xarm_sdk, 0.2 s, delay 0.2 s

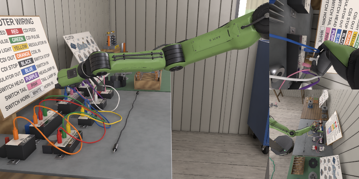R 386 -818 85, -45 -72 -52, 85 -53 0, 1, tips 17 34 106, 19 56 108, 6 45 63, -10 43 56. Base. Camera 991 3 358, -76 -59 -28, -62 79 0
arm.set_servo_cartesian([386.3, -817.6, 84.7, -179.8, 58.4, 58.1])
arm.set_gripper_position(8)
arm.move_thumb(17.3, 34.4, 106.2)
arm.move_index(19.3, 55.9, 107.9)
arm.move_middle(6.4, 44.7, 62.5)
arm.move_ring(-9.9, 43.2, 55.6)
base.move(0.0, 0.0, 0.0)

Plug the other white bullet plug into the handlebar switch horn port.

arm.set_servo_cartesian([387.4, -817.2, 78.6, -180.1, 58.1, 58.3])
arm.set_gripper_position(0)
arm.move_thumb(18.3, 38.9, 104.2)
arm.move_index(19.9, 50.3, 105.7)
arm.move_middle(6.4, 44.7, 62.9)
arm.move_ring(-9.9, 42.5, 56.7)
base.move(0.1, 0.0, 0.0)
